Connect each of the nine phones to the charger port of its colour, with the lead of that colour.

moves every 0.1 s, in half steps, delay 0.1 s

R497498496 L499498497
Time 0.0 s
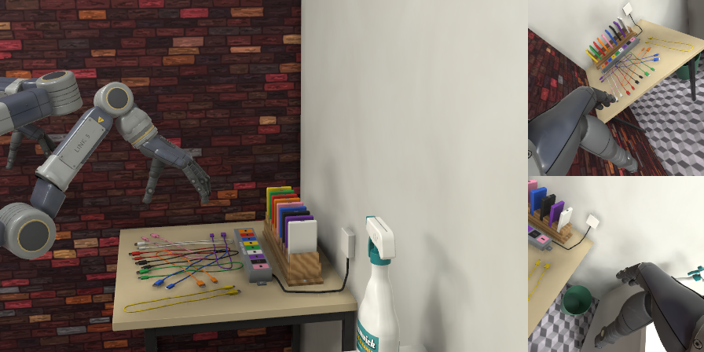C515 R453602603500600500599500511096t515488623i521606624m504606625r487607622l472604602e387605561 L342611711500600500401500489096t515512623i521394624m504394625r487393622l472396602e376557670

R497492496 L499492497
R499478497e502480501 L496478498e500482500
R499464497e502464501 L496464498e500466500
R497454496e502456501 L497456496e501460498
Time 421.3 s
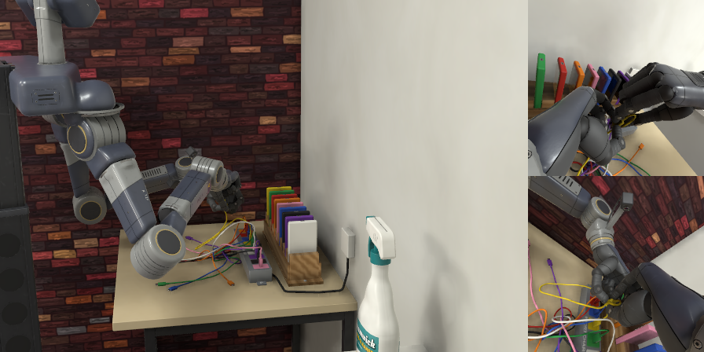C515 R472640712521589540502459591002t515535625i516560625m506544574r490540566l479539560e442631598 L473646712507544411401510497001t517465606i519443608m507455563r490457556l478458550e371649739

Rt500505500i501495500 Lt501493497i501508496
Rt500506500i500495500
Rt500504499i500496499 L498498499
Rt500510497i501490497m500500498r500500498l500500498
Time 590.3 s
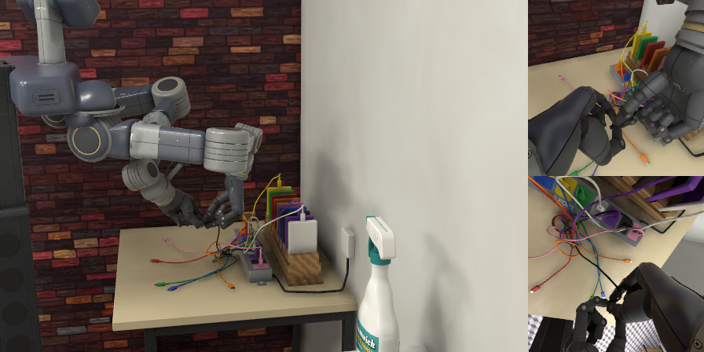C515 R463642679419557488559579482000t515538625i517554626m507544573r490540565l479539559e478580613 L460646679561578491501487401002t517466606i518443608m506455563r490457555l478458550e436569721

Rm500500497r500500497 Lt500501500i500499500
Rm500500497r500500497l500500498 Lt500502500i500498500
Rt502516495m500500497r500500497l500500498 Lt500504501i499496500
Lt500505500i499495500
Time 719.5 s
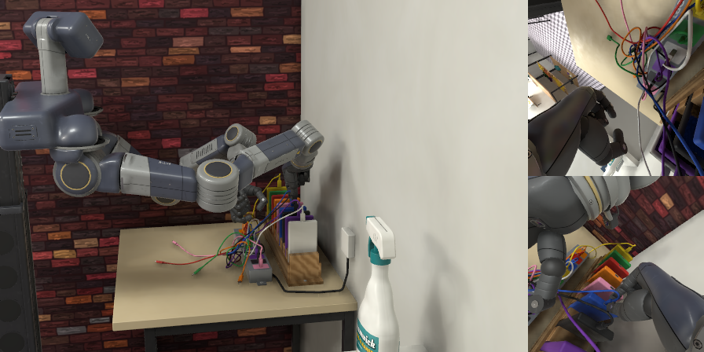C515 R518635708504599512479489597000t514538626i517553626m507545563r490542556l478541551e472602623 L494639683561544434575442532010t517471607i518435608m506457574r490460566l479461560e426639752

hold
hold
hold
R497502501500498500500t502521492i503479491
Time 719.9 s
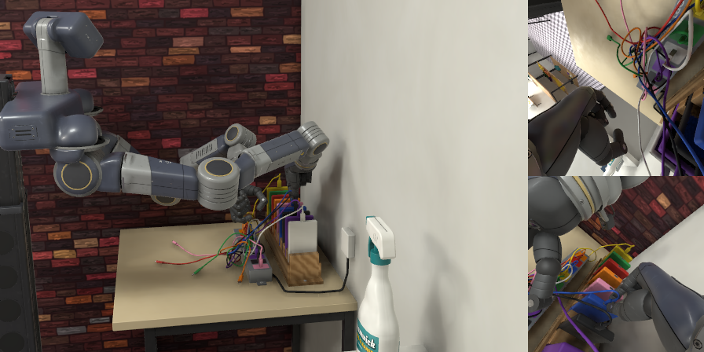C515 R518635708500599513479488597000t514538626i517553626m507545563r490543555l478541551e473601625 L494639683561544434575442532010t517471607i518435608m506457574r490460566l479461560e426639752

R497504501500496500500t502523491i503477490
R497506501502494501500t503523491
R498506499500494500500
R498508499500496500500
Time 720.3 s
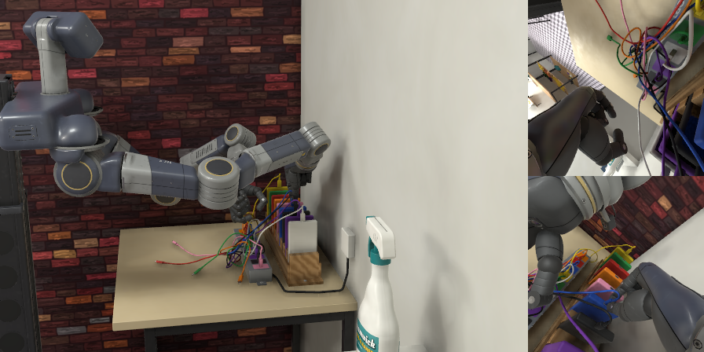C515 R518636708499599513476487596000t514538625i517554626m507545563r490543555l478541551e473601626 L494639683561544434575442532010t517471607i518435608m506457574r490460566l479461560e426639752

hold
R497508501500498500500
hold
hold
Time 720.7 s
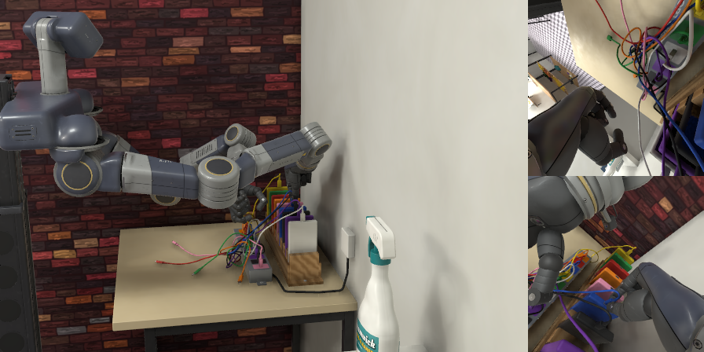C515 R518636708499599513475487596000t515538625i517554626m507545563r490543555l478541551e473601627 L494639683561544434575442532010t517471607i518435608m506457574r490460566l479461560e426639752

R498508499t503526489i504473488
R498510499500502500500t504531486i506468484
R499510497t504531485i506468483
R499512497500502500500t504532485i506468483
R499514497502502501500
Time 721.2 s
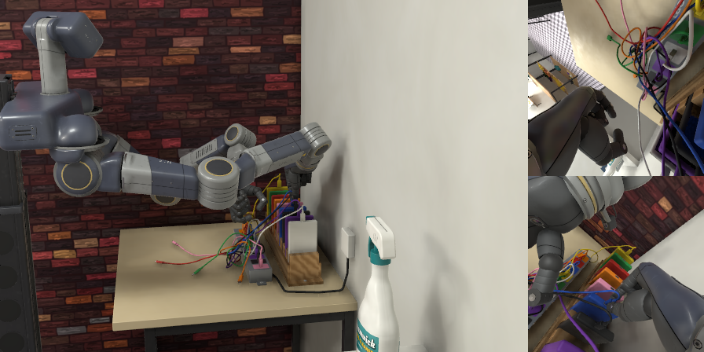C515 R518636708499599514476486596000t515538625i516553626m507545563r490543555l478541551e473601627 L494639683561544434575442532010t517471607i518435608m506457574r490460566l479461560e426639752

R499514497503502499500
R499516497503502499500
hold
R499516497
